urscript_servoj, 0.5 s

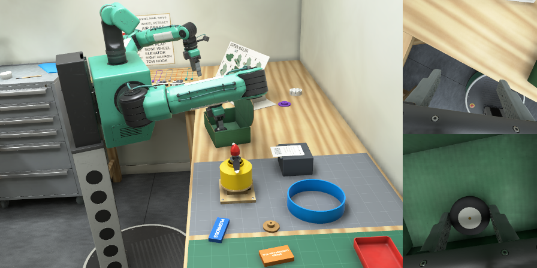R joints 98 15 -109 115 -98 74 -73, 459 10 31, 13 -2 -99, -12 -99 1, 56. L joints 106 73 -88 126 97 -96 53, 463 345 211, 14 1 -99, 0 -100 -1, 84. Torso joints 608. Base. Camera -66 -1524 809, 24 86 -44, 95 -31 -7
servoj([1.7085, 0.2649, -1.9002, 2.0012, -1.7053, 1.2920, -1.2675]) # right
rq_move(124) # right
servoj([1.8425, 1.2698, -1.5400, 2.1955, 1.6852, -1.6790, 0.9333]) # left
rq_move(61) # left
set_torso([0.608])
set_base([0.000, 0.000, 0.0000])

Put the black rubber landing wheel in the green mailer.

servoj([1.6945, 0.2594, -1.9246, 1.9943, -1.7305, 1.2713, -1.2601]) # right
rq_move(89) # right
servoj([1.8391, 1.2714, -1.5423, 2.1968, 1.6814, -1.6750, 0.9330]) # left
set_torso([0.610])
set_base([0.000, 0.000, 0.0002])
